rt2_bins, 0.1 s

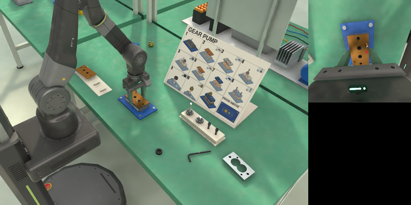R 395 -76 46, 0 0 -100, -100 0 0, 58. Base. Camera -110 -808 879, 46 55 -70, 78 -63 1

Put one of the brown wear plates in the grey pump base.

0 128 128 128 128 128 128 93 128 128 128
